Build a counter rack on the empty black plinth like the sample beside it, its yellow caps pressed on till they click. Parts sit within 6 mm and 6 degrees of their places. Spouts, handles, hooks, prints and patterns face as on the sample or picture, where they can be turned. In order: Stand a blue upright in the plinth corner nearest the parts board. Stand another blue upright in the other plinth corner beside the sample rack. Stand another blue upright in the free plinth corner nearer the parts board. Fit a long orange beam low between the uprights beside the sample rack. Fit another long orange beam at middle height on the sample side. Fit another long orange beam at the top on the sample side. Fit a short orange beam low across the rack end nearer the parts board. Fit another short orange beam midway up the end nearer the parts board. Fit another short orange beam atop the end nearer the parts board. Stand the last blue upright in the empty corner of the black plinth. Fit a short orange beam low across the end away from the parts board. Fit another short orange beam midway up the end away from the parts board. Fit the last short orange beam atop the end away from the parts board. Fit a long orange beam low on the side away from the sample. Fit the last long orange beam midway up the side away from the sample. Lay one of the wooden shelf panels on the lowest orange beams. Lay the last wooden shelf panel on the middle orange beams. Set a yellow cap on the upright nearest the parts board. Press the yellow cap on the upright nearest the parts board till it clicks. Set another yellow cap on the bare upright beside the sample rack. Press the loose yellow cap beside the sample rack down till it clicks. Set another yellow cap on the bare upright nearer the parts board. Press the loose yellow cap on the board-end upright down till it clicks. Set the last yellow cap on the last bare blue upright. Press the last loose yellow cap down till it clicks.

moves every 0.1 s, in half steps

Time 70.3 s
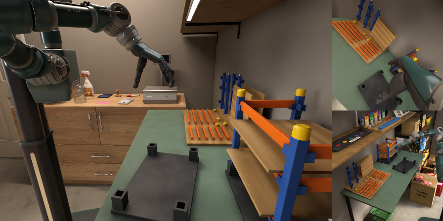C518 R489527405500600500598500520096t515488623i521606624m504606625r487607622l472604602e408483339

R497498503
Rm500498500
Ri498500500m500481499r500489501l500498501
Ri496500500m500456485r500458494l502476507
Ri495500500m502445462r502437467l506446496
Rm502460457r503450448l507440468
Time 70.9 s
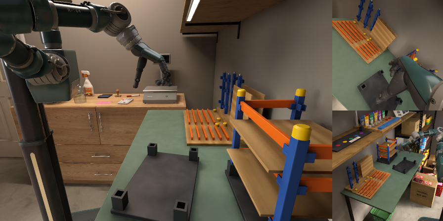C518 R489527405500600500598500520075t515488623i517605624m505552599r489549602l476561605e408483339

Ri498500500m502483470l505463455
Rr501497480l501490465
Rm500499494l500500486
Rm500500495r500501495l500501494
R497500500
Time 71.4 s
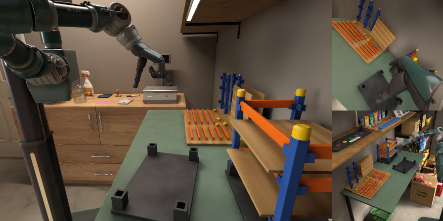C518 R489527405500600500598500520072t515488623i515605624m506543575r490540568l478539561e408483339

R497500495r500500498
R495500488498500499500r500500499
R494502479
R494504473497498497500
R494508473497496497500e500578479
